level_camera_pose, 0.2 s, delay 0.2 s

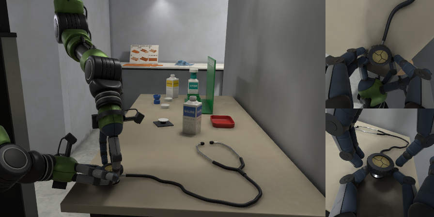R -122 325 594, 94 25 24, 31 -29 -91, 60, tips 0 -19 146, 12 103 128, -12 12 143. L -122 301 596, 0 100 0, 37 0 -93, 64, tips 0 42 145, 12 -40 147, -12 -40 146. Base. Camera 344, 0 25 97, 100 -1 0
R469581398594525524531471409060t500500500i500500500m500500500 L470575399500600500537500407064t500500500i500500500m500500500 B500500500

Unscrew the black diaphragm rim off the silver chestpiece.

R469581398594525524531471409045t500518493m500479490 L470574399500600500524500403065i500499500
